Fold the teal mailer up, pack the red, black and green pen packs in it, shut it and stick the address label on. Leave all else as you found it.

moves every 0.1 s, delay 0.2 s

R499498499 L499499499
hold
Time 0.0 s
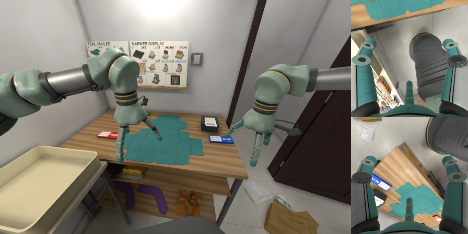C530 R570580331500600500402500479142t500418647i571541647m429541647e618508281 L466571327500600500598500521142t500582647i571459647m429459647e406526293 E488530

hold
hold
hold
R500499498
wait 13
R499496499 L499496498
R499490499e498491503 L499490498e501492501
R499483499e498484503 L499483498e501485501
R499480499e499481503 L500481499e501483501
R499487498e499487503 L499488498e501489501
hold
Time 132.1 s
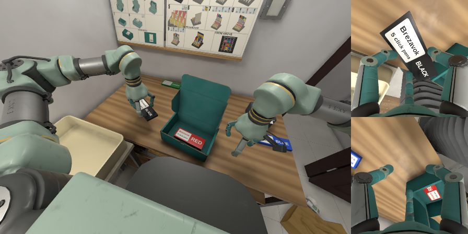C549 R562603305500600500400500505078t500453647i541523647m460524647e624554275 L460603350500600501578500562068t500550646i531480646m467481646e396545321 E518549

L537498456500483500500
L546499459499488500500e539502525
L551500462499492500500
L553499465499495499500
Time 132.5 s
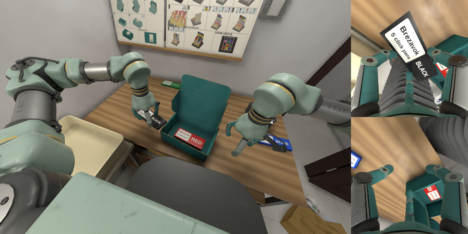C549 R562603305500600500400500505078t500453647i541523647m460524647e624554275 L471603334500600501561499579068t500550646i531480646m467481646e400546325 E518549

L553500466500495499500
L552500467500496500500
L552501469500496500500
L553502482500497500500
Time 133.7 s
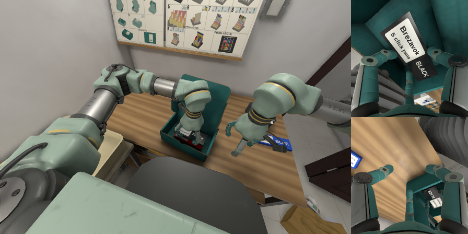C549 R562603305500600500400500505078t500453647i541523647m460524647e624554275 L517619322500600500552500586068t500550646i531480646m467481646e450557340 E518549

L499506499t500488499i498508499m500507499
Lt500496500i500503500m500502500
Lt500501500i501500501m499500501
Lt500502500i502499501m498499501
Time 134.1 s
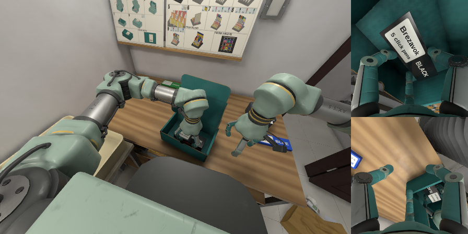C549 R562603305500600500400500505078t500453647i541523647m460524647e624554275 L517625323500600501552500586068t500551646i531480646m468480646e449562340 E518549

Lt500503500i503499501m496499501
Lt500504500i504498500m496498500
Lt500507500i514494500m486493500
Lt500504500i514494500
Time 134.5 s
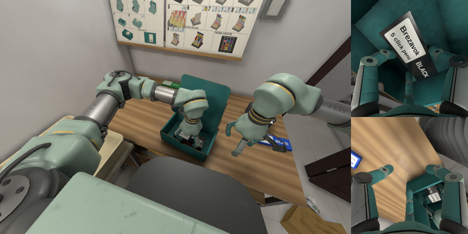C549 R562603305500600500400500505078t500453647i541523647m460524647e624554275 L517625323500600500552500586073t500554646i533479647m465479647e449562340 E518549

Lt500500501m490495500
Lt500497500
L499495499
L499476499
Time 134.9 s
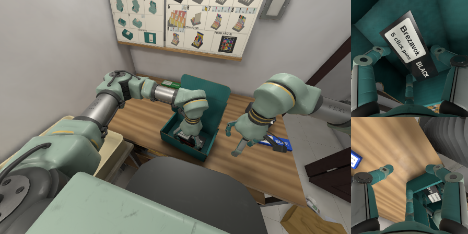C549 R562603305500600500400500505078t500453647i541523647m460524647e624554275 L517625323500600500552500586095t500558647i546473647m453473647e449562340 E518549

L498456497m499500500
L490448488
L480455478
L465469477501500500500
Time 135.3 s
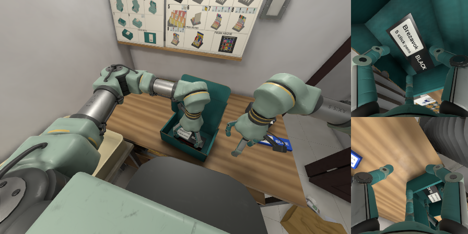C549 R562603305500600500400500505078t500453647i541523647m460524647e624554275 L517615322500600501552499586094t500556646i547473647m452472647e449557340 E518549

L453480486502500499500
L446490503503499498500
L445494519505499497500
L446497528506499497500
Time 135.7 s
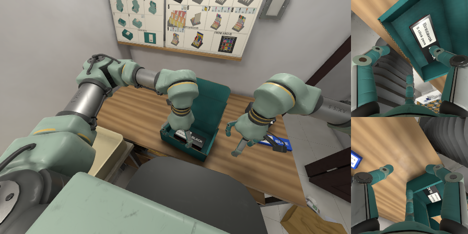C549 R562603305500600500400500505078t500453647i541523647m460523647e624554275 L503604316501600503552497586094t500556646i547473647m452472647e440549340 E518549

L446498531506500498500
L447498531506500498500
L449497533506499497500t500504500i504498500m496498500
L456498538508499496500t500513500i512493500m489493500
